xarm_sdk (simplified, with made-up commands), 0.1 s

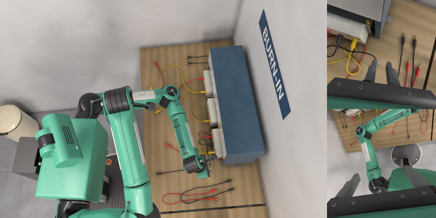R 315 146 650, -3 26 -97, 11 -96 -26, 110. L 631 54 92, 40 10 -91, 26 -97 1, 23. Base. Camera 529 -247 1611, -9 38 -92, 100 5 -8
right.set_servo_cartesian([314.6, 146.0, 650.0, -164.9, 0.1, 6.6])
right.set_gripper_position(850)
left.set_servo_cartesian([631.0, 54.0, 92.4, 179.6, -24.6, 15.0])
left.set_gripper_position(176)
base.move(0.0, 0.0, 0.0)

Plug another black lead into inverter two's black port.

right.set_servo_cartesian([314.1, 145.8, 650.2, -164.9, 0.0, 6.6])
left.set_servo_cartesian([650.5, 11.2, 90.4, 179.6, -24.6, 17.0])
base.move(-0.1, 0.0, 0.0)
